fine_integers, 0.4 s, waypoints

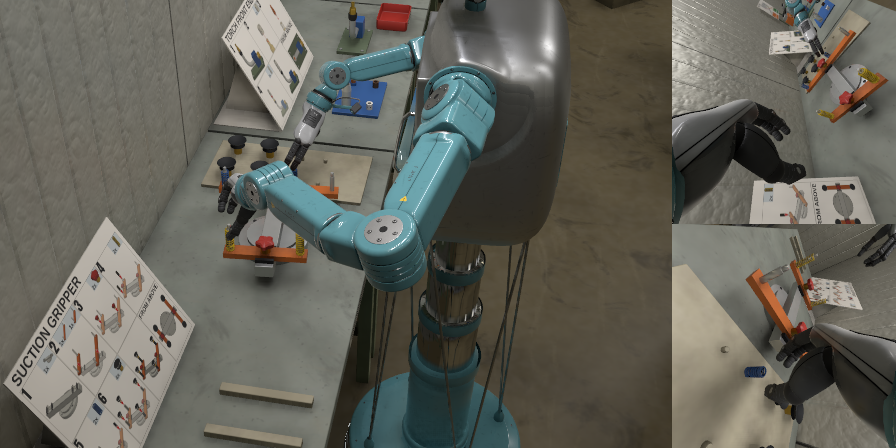R 415 -241 924, 42 -5 -91, 13 99 0, 39, tips 15 19 125, 24 74 125, 7 74 125. L 429 260 1122, 42 2 -91, -36 92 -15, 52, tips 16 -13 125, 24 -80 125, 6 -80 125. Base. Camera 20 1511 2167, 13 -77 -63, -99 -17 1
41464,-24097,92354,1726,27026,-350,3934,1527,1947,12467,2408,7371,12507,654,7392,12535,42853,26046,112210,-5375,26532,-946,5187,1562,-1346,12458,2401,-8029,12516,601,-8037,12528,0,0,0

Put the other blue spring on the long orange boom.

41368,-23876,88601,1724,27028,-363,3918,1538,1936,12468,2409,7379,12504,651,7399,12531,42862,26046,112200,-5299,26596,-955,5219,1546,-1361,12459,2401,-8079,12514,604,-8023,12528,-65,0,0
